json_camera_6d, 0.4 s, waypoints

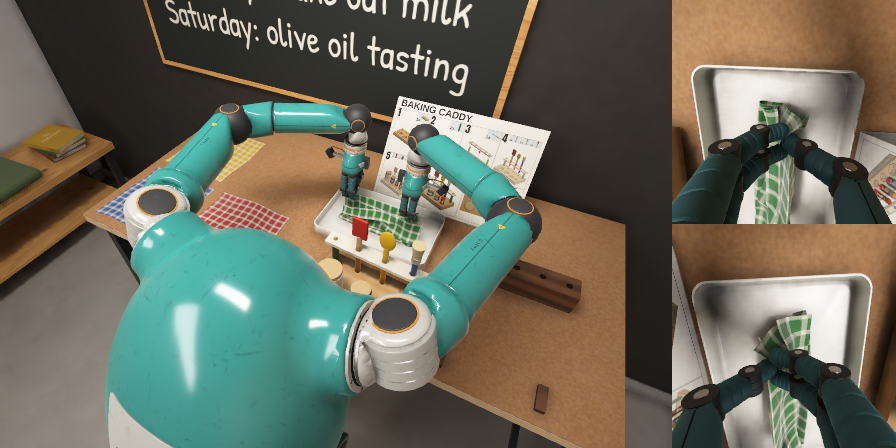R 198 -25 1066, -2 72 69, -46 61 -64, 0, tips 0 -16 142, 12 -6 143, -12 -7 143. L 47 -88 1128, -2 72 69, 47 -60 64, 0, tips 0 7 145, 12 -3 146, -12 -3 146. Base. Camera 828, 0 -70 -71
{"right": {"position": [0.198, -0.025, 1.066], "rotation": [0.886, 0.332, -0.324, -0.464, 0.609, -0.644], "gripper": 0.000, "thumb": [0.000, -0.016, 0.142], "index": [0.012, -0.006, 0.143], "middle": [-0.012, -0.007, 0.143]}, "left": {"position": [0.047, -0.088, 1.128], "rotation": [-0.881, -0.336, 0.332, 0.472, -0.604, 0.642], "gripper": 0.000, "thumb": [0.000, 0.007, 0.145], "index": [0.012, -0.003, 0.146], "middle": [-0.012, -0.003, 0.146]}, "base": [0.000, 0.000, 0.000]}

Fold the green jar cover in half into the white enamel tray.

{"right": {"position": [0.198, -0.024, 1.067], "rotation": [0.886, 0.332, -0.324, -0.463, 0.609, -0.644], "gripper": 0.000, "thumb": [0.000, 0.005, 0.132], "index": [0.012, -0.019, 0.134], "middle": [-0.012, -0.021, 0.134]}, "left": {"position": [0.047, -0.087, 1.128], "rotation": [-0.880, -0.338, 0.333, 0.474, -0.601, 0.643], "gripper": 0.000, "thumb": [0.000, -0.020, 0.128], "index": [0.012, 0.018, 0.134], "middle": [-0.012, 0.019, 0.134]}, "base": [0.000, 0.000, 0.000]}
